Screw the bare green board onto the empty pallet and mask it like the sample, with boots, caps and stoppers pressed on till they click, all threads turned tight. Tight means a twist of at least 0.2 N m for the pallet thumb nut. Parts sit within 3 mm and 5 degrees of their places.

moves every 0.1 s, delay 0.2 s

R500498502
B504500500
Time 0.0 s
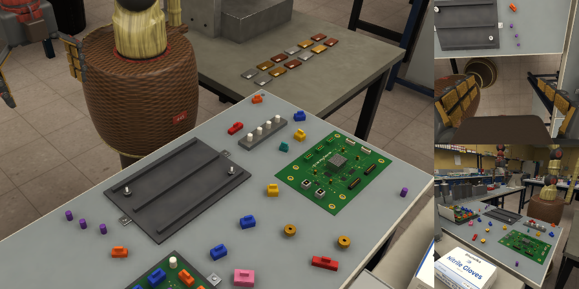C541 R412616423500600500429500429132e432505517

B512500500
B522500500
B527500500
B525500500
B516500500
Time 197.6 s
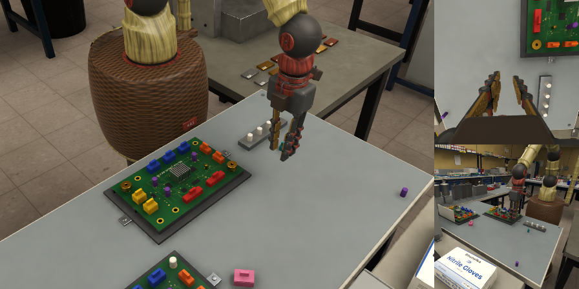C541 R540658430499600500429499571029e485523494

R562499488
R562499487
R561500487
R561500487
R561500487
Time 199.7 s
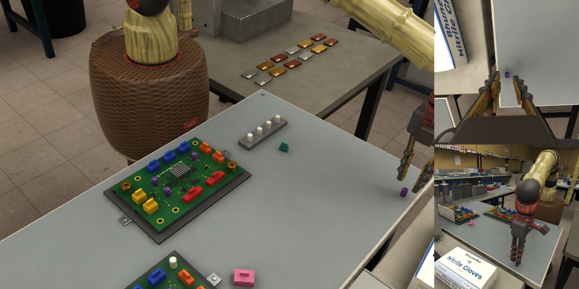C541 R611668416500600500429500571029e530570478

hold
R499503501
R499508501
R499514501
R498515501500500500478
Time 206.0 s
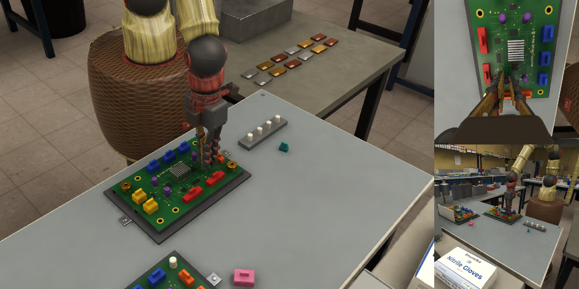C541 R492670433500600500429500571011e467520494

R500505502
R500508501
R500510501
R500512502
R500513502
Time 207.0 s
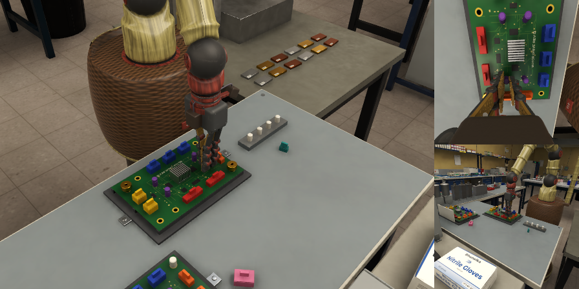C541 R492671433500600500429500571010e467521492

R500499501
hold
hold
hold
hold
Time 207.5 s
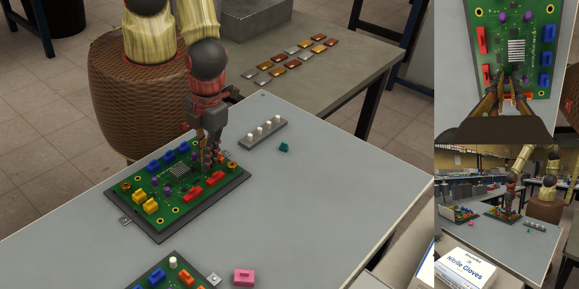C541 R492671433499600500429499571015e467521493

R499496502
R500491502
R502485504500501500510
R509478511500507500500
R518475520500515500500
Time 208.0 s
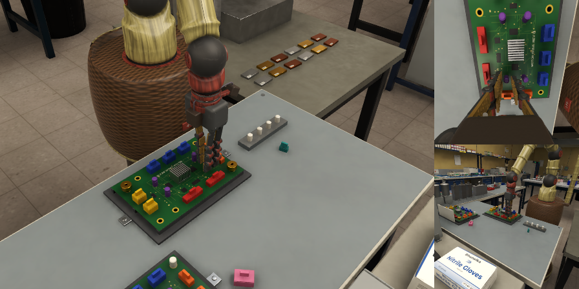C541 R492670433500600500429500571020e467520494

R530478531499525500500
R539486541500533500500
R544495546500538500500
R543501546501539500500
R537508540501535499500
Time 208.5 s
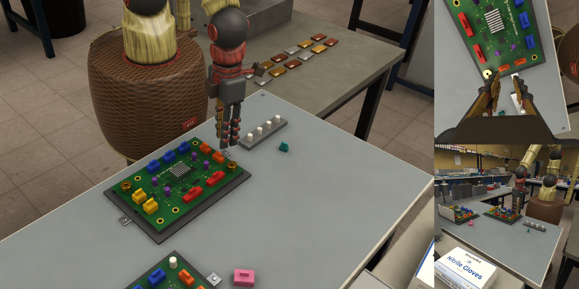C541 R506661447499600499461500592030e468514506

R529513532501527499500
R518515521501517499500
R510513511500508499500
R503508504
hold
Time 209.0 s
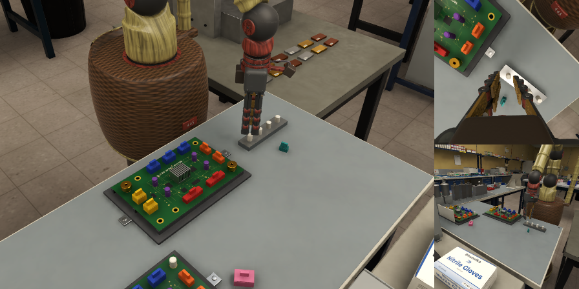C541 R521666463499600500508500600030e476515511

R498499500501500499500
hold
hold
hold
hold
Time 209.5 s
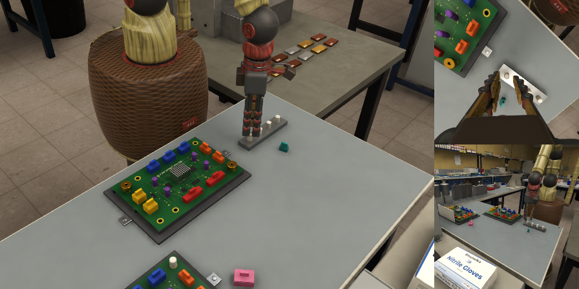C541 R522668464500600500509500600030e477516510

hold
R498499500
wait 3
R498505501
R498511501500500500477
R498515501
R499512500499500500470
R498507500
R498501501500500499500
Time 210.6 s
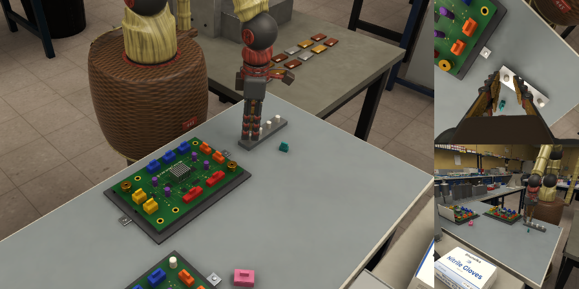C541 R522672464500600500509500600030e479518508

hold
hold
R499499500
hold
hold
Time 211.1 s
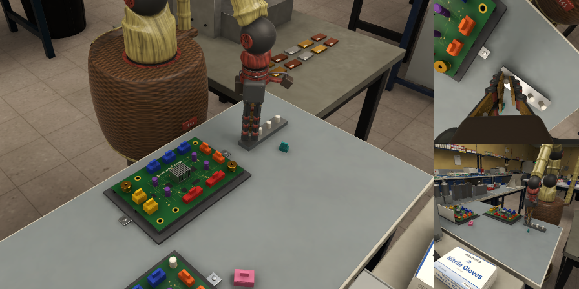C541 R521674464500600500509500600012e479519507

R499498500
R499493500
R499487500
R499482500
R497479500500501500500
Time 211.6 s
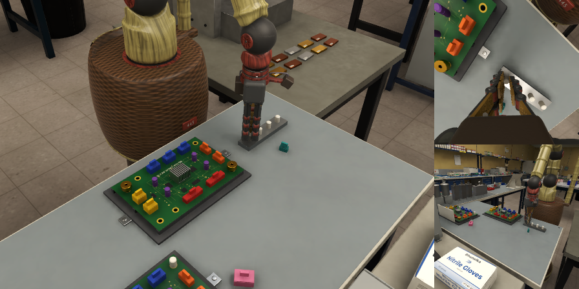C541 R522673464500600500509500600011e479519507

R489473498500505500500
R478469496500511500500
R461471494500520500500
R447479492500527501500
R439493490500533501500
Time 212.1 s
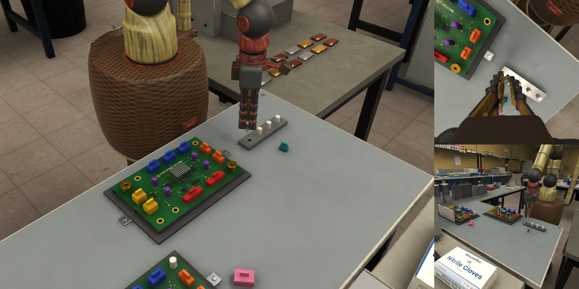C541 R518662463501600500516500599011e471513514

R438505490500534501500
R448516492500529501500
R461522494500521502500
R477523497500512502500
R489519499
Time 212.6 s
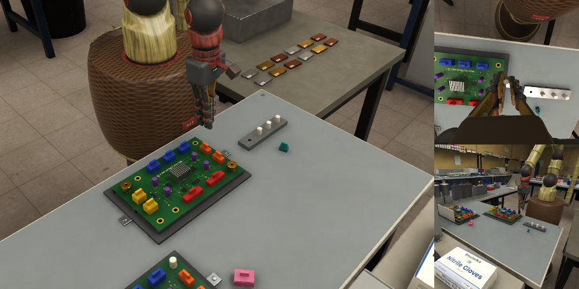C541 R490660459502600500563499578011e459510517

R497510500
hold
hold
hold
hold
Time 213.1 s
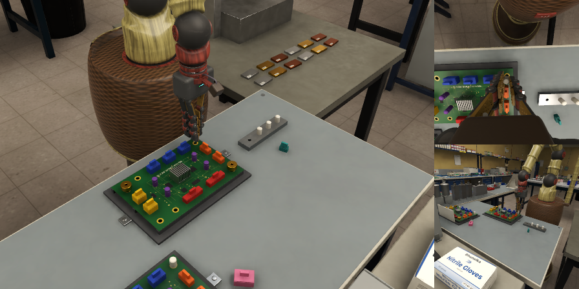C541 R484668457500600500570500571011e460513512

hold
hold
hold
R500499501
hold
hold
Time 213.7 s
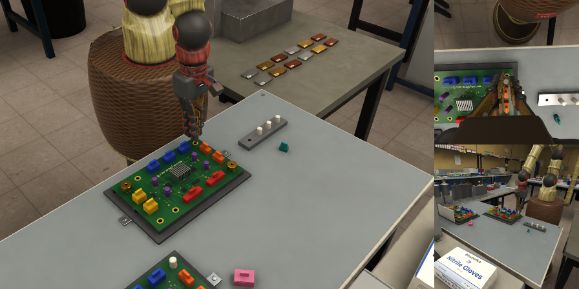C541 R484668457500600500570500571011e460513512

hold
R499499501
R499501501
R499503502
R499504501
R499504501
R499504500
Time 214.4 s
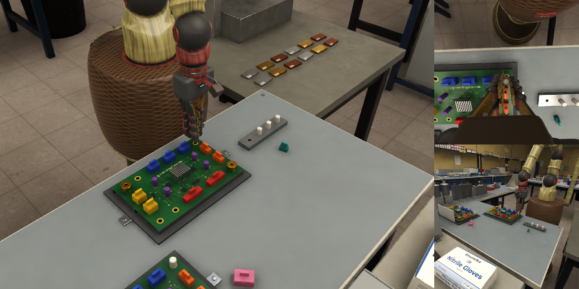C541 R485669458500600500570500571011e460513511

R499504500
R499505501
R499504501
R499504501
R499505501
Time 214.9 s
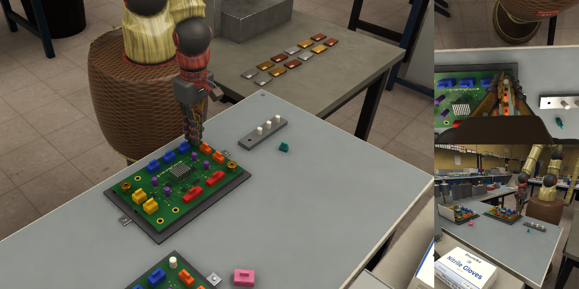C541 R485672458500600500570500571011e461514509

R499508501
R499510501
R499512501
R498512501
hold
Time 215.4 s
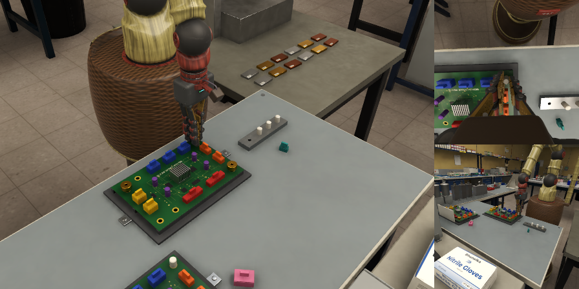C541 R485672458500600500570500571011e462515508

hold
R498506501
R498501501500500500510
R498499501
hold
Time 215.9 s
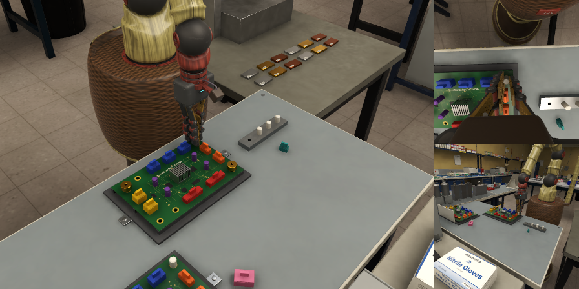C541 R485672458500600500570500571011e462515508

hold
hold
R499499501
hold
hold
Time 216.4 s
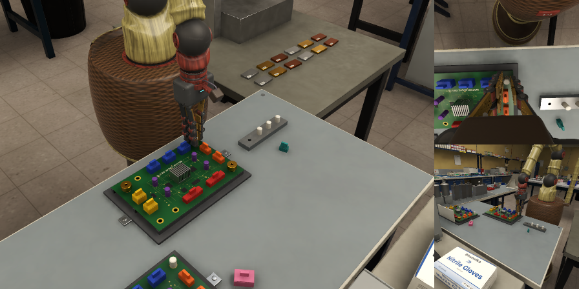C541 R484672458500600500570500571020e461515508

R499497501
R499492501
R500484501500500500509
R507474502500498500500
R516467505500495500500
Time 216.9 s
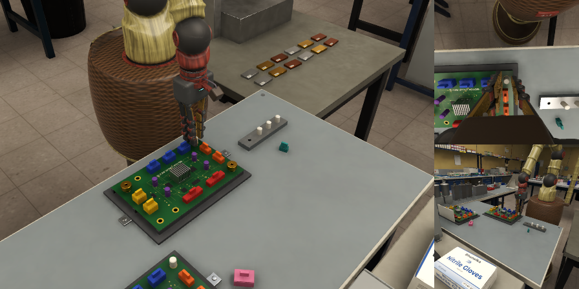C541 R484670458500600500570500571021e461514509

R531469509500490500500
R543475513500486500500
R553486515500482500500
R558494516501479499500
R559504518501478499500
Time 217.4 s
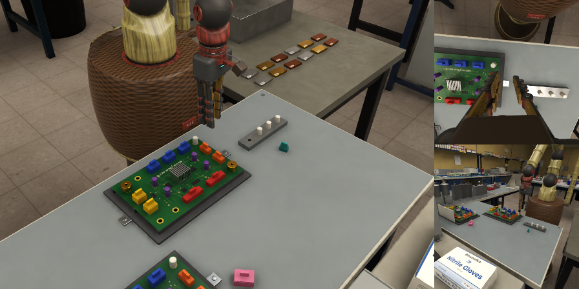C541 R498657462499600499559501581030e460509519

R557509517501480499500
R546517514501484499500
R533522511501488499500
R517522506
R507517503
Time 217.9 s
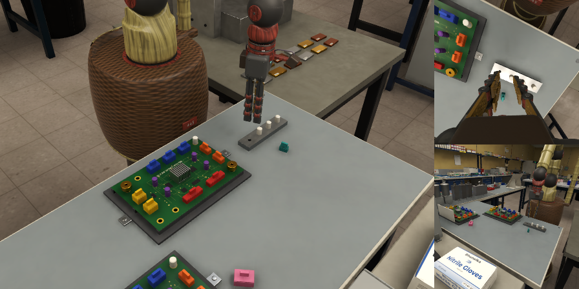C541 R525661470499600499530501595030e473512516

R501509500
hold
hold
hold
hold
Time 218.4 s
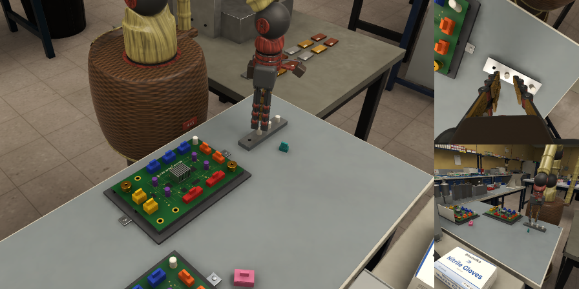C541 R529667471500600500526500596030e480516513

R498499500
hold
R497499500
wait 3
R499505501
R499511501500499500477
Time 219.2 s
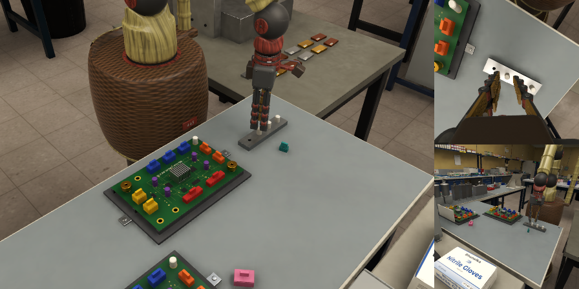C541 R529668471500600500527500596030e480516513

R498515501
R499512500500500499470
R498507501
hold
hold
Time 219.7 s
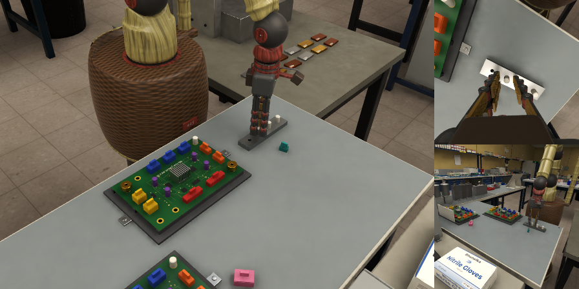C541 R529674471500600500526500597029e483519510

hold
hold
hold
hold
R498498500
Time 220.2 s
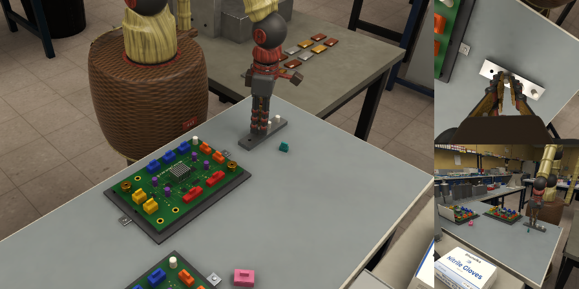C541 R529674471500600500526500597012e483519510

R499493500
R499487500
R499482500
R498480498
R493474492500499500500
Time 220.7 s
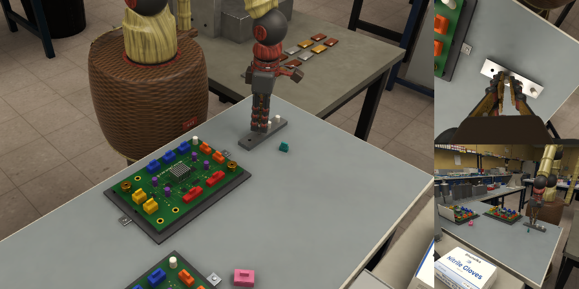C541 R529671471500600500526500597011e482518511

R487469483500498500500
R477471471500496500500
R469478460500494501500
R463488452500493501500
R462495448499493501500
